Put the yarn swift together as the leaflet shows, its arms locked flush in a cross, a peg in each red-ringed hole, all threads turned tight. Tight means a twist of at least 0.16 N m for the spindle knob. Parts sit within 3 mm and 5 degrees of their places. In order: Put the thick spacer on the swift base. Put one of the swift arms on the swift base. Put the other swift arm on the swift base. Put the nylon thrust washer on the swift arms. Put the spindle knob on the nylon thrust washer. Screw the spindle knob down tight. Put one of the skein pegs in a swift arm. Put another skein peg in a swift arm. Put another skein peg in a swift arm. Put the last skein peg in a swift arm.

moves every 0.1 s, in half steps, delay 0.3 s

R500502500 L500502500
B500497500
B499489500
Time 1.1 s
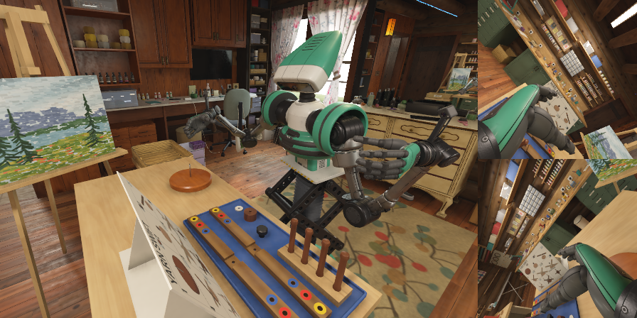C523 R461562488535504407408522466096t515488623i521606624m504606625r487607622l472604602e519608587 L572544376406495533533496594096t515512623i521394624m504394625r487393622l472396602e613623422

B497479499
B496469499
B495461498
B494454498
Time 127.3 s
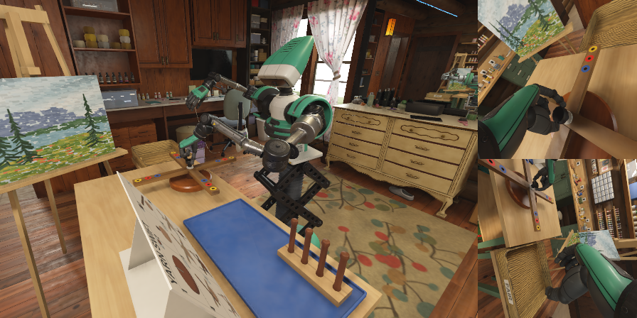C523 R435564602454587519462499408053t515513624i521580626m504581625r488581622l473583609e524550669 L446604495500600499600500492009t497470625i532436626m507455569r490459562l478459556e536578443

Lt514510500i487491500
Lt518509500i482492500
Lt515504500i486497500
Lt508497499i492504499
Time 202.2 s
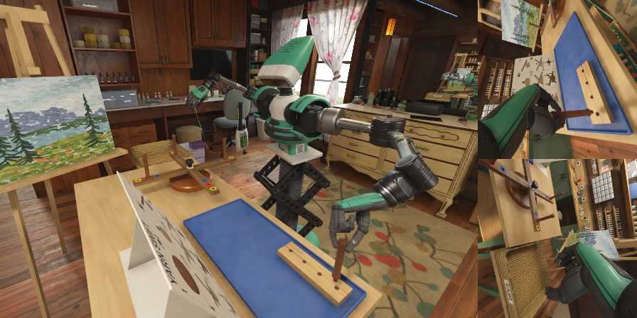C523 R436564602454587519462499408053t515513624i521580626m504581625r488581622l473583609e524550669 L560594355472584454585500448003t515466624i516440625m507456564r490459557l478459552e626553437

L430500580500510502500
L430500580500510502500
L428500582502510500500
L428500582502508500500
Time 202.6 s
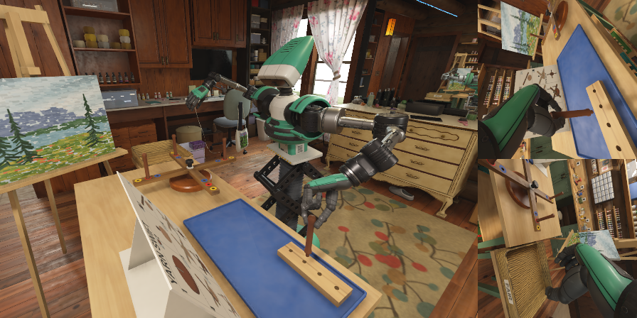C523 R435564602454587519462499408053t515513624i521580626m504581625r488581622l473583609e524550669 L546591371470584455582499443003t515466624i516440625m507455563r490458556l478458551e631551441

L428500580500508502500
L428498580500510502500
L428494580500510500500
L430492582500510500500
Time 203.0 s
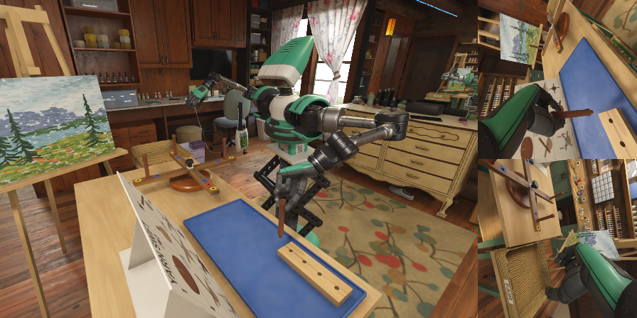C523 R435564602454587519462499408053t515513624i521580626m504581625r488581622l473583609e524550669 L531591389467584457579499438003t515466624i516440625m507455563r490458556l478458551e631549441

L430490582500508500500
L430490580502508502500
L428488580502510502500
L428486580500510500500
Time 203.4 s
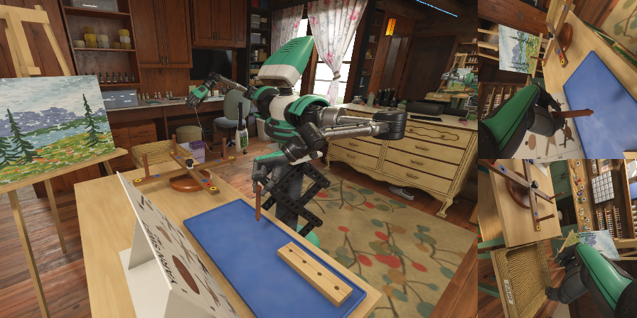C523 R435564602454587519462499408053t515513624i521580626m504581625r488581622l473583609e524550669 L516589406464584459574499433003t515466624i516440625m507455563r490458556l478458551e628548438

L430484580500510500500
L430482580500508500500
L430482580500508502500
L430482582500510502500
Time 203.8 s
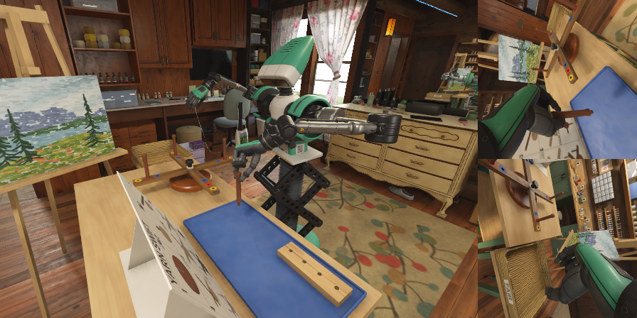C523 R435564602454587519462499408053t515513624i521580626m504581625r488581622l473583609e524550669 L501586423462584461570499429003t515466624i516440625m507455563r490458556l478458551e619549432

L430482580500510500500
L432488578500508500500
L434498576500508500500
L447510563500508502500e424516494
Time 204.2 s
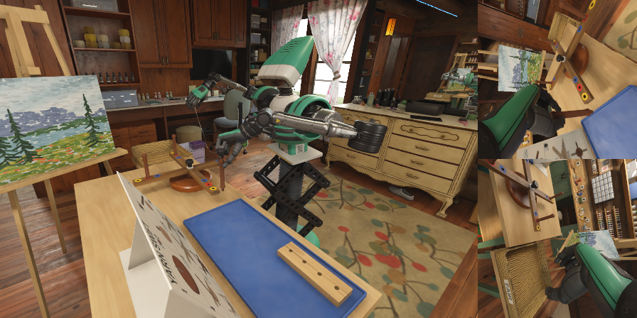C523 R435564602454587519462499408053t515513624i521580626m504581625r488581622l473583609e524550669 L486582441459584464565499424003t515466624i516440625m507455563r490458556l478458551e603554425

L467522541500506502500
L484524518
L496514506
hold
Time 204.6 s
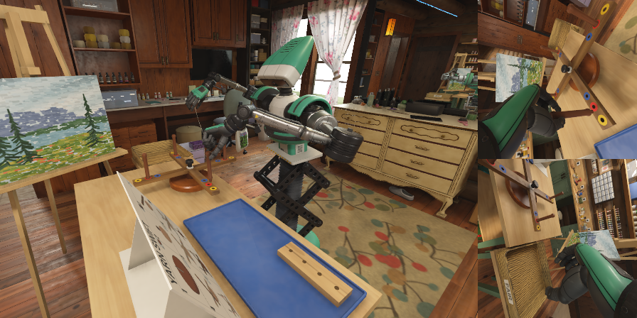C523 R435564602454587519462499408053t515513624i521580626m504581625r488581622l473583609e524550669 L474582455458584466561499421003t515466624i516440625m507455563r490458556l478458551e584560422

hold
hold
L500506502
L500508502
L500508502
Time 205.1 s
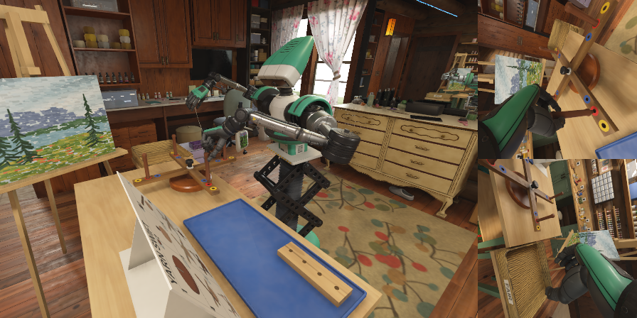C523 R435564602454587519462499408053t515513624i521580626m504581625r488581622l473583609e524550669 L473584456457584467561499420003t515466624i516440625m507455563r490458556l478458551e582561422

hold
hold
hold
L500508500
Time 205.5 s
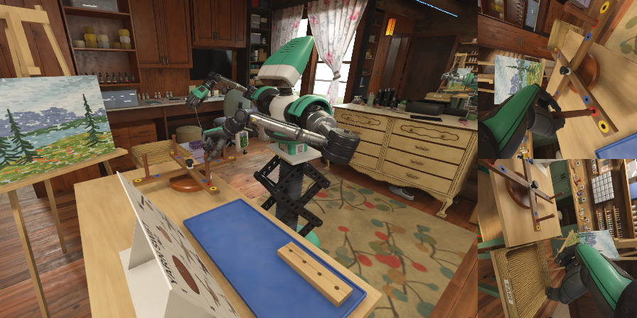C523 R435564602454587519462499408053t515513624i521580626m504581625r488581622l473583609e524550669 L473585457457584467561499420003t515466624i516440625m507455563r490458556l478458551e582561422

L500512500
L500516500
L500514500
hold
L502504500
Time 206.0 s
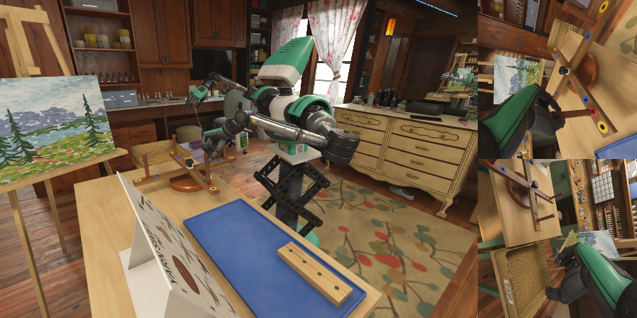C523 R435564602454587519462499408053t515513624i521580626m504581625r488581622l473583609e524550669 L473586457457584467560499420003t515466624i516440625m507455563r490458556l478458551e582561422

hold
hold
L500506500
L500512500
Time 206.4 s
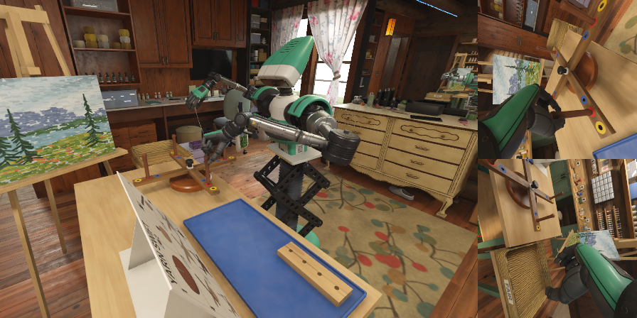C523 R435564602454587519462499408053t515513624i521580626m504581625r488581622l473583609e524550669 L473588457457584467560499420003t515466624i516440625m507455563r490458556l478458551e583562422

L500514500
L500514500
hold
hold
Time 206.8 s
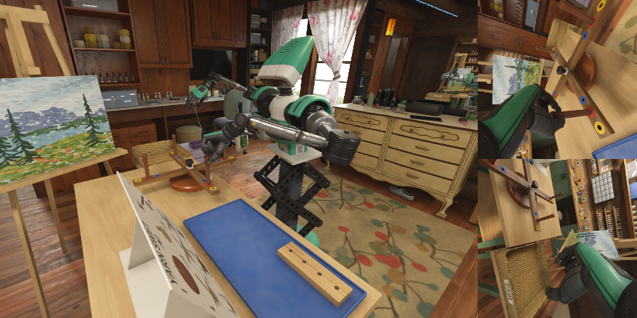C523 R435564602454587519462499408053t515513624i521580626m504581625r488581622l473583609e524550669 L473589457457584467561499420003t515466624i516440625m507455563r490458556l478458551e583562422

hold
hold
Lt501496499i501504499
Lt500501500i500501500
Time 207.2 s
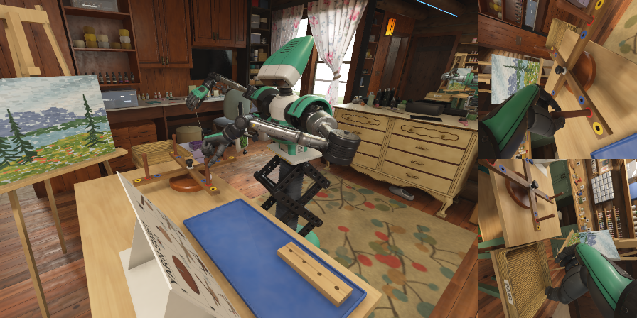C523 R435564602454587519462499408053t515513624i521580626m504581625r488581622l473583609e524550669 L473590457457584467561499420003t515466624i516440625m507455563r490458556l478458551e583562422

Li500499500
Lt500502500i500498500
Lt500502500i500497500
Lt500503500i500497500
Lt500504500m500500502r500501502l500501502
Li499498500m500503504r500501504
Lm500503505l501502505
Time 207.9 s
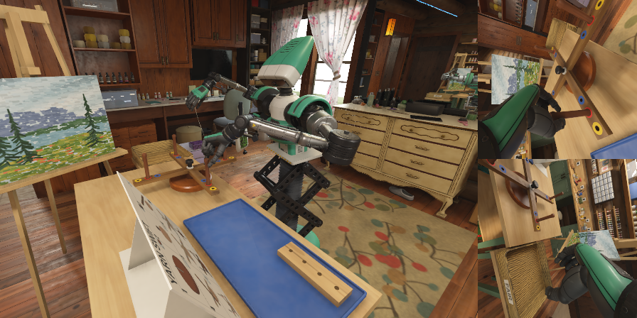C523 R435564602454587519462499408053t515513624i521580626m504581625r488581622l473583609e524550669 L473590457457584467561499420007t515468624i516437625m507455563r490458556l478458551e583562422

Lt500501500m499500507r500501506l501503504
Lt500501500i500499500m499499505r500501505l501502505
Lr500501504l500501504
Lm500500502l500500502
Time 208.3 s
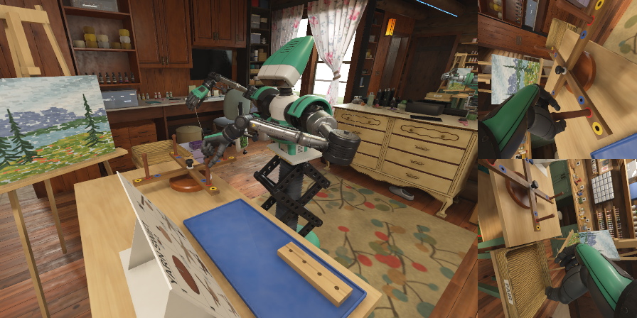C523 R435564602454587519462499408053t515513624i521580626m504581625r488581622l473583609e524550669 L473590457457584467561499420011t515472624i515435625m507458567r490459559l478459553e583562422

Lm500500502r500500502l500500502
Lm500500502
L504496504t500507500i500494500m500499502
L510484508t500512500i500489500
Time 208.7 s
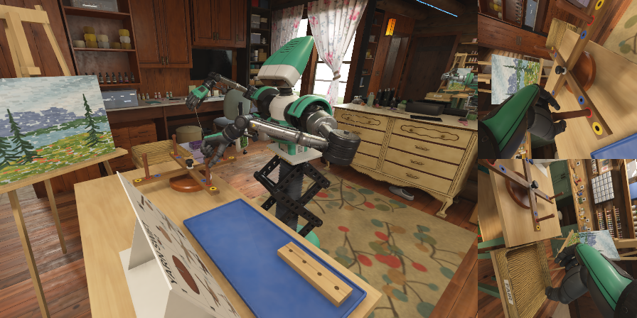C523 R435564602454587519462499408053t515513624i521580626m504581625r488581622l473583609e524550669 L473590457457584467561499420012t515472624i515433625m506457572r490460565l478461559e583562422

L520464514t500512500i500489500
L533446521
L543432525i500497500
L551426525
L555426523
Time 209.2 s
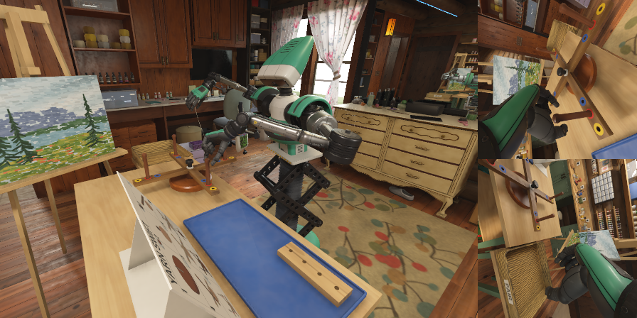C523 R435564602454587519462499408053t515513624i521580626m504581625r488581622l473583609e524550669 L475586458457584467561499420027t515482624i515424625m506456574r490460566l478461560e584561422

L553432521
L544444517
L534460511
L520476506
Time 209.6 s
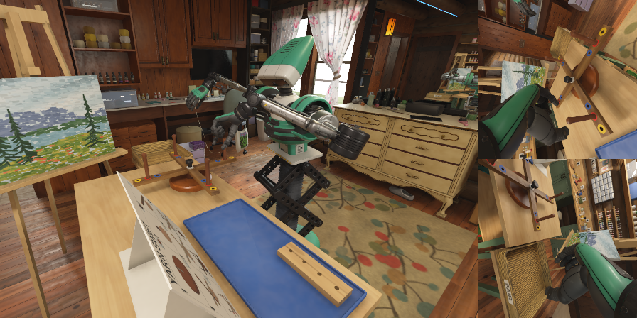C523 R435564602454587519462499408053t515513624i521580626m504581625r488581622l473583609e524550669 L485571463457584466561499420032t515485624i515421625m506456574r490460566l478461560e589557422

L508492504
hold
hold
hold
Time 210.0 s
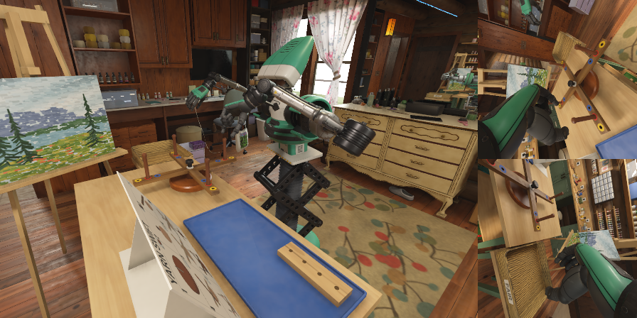C523 R435564602454587519462499408053t515513624i521580626m504581625r488581622l473583609e524550669 L493562466457584466561499420032t515485624i515421625m506456574r490460566l478461560e592554422

hold
hold
hold
hold
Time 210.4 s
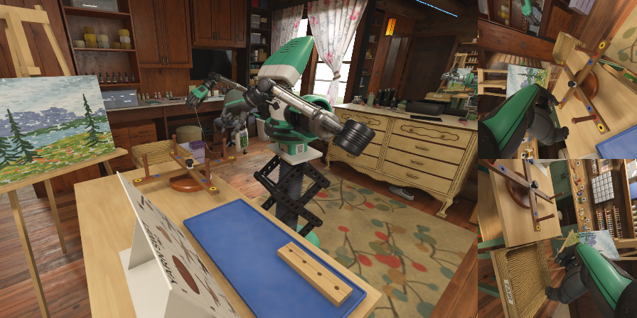C523 R435564602454587519462499408053t515513624i521580626m504581625r488581622l473583609e524550669 L493561466457584466561499420032t515485624i515421625m506456574r490460566l478461560e591554422

hold
hold
hold
hold
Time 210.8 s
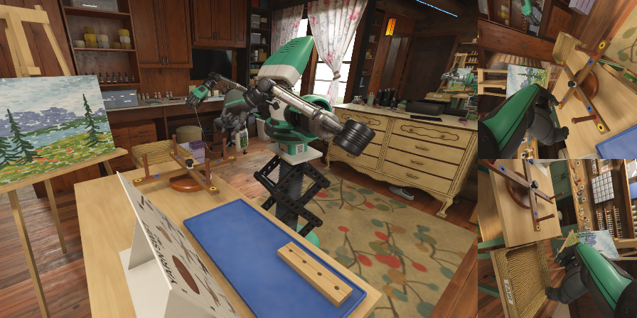C523 R435564602454587519462499408053t515513624i521580626m504581625r488581622l473583609e524550669 L493561466457584466561499420032t515485624i515421625m506456574r490460566l478461560e591554422

hold
hold
hold
hold
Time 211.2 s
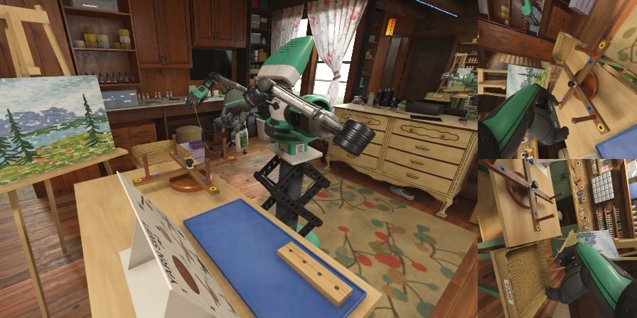C523 R435564602454587519462499408053t515513624i521580626m504581625r488581622l473583609e524550669 L493561466457584466561499420032t515485624i515421625m506456574r490460566l478461560e591554422

done
